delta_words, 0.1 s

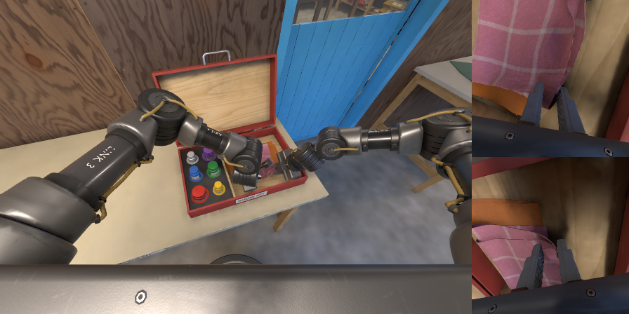R 170 644 401, -32 89 33, 28 42 -86, 20. L 45 643 364, 8 89 45, 27 42 -87, 20. Base. Head 0 54. Camera 682, 0 81 59, 100 0 0

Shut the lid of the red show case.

R right 4 up 22 near 14 tipnear 6 tipright 2 L right 4 up 21 near 14 tipnear 6 tipright 2
